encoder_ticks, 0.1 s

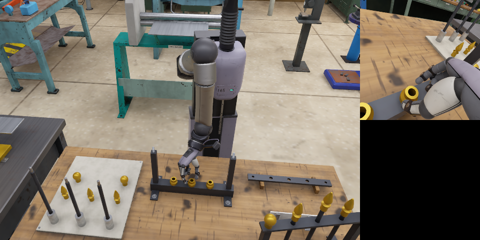R joints 133 -5 5 130 45 43 35, 456 -182 55, 40 16 -90, 41 -91 2, 21, tips 12 16 104, 13 63 106, 5 37 62, -8 34 55. Torso joints 829. Base. Camera 1177 -276 906, -79 6 -61, 7 100 0
3559,1992,2102,3529,2560,2542,2447,21,12,16,104,13,63,106,5,37,62,-8,34,55,829,0,0,2048

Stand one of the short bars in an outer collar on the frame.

3604,1987,2103,3545,2581,2516,2425,21,12,16,104,13,63,105,5,37,63,-8,34,56,829,0,0,2048
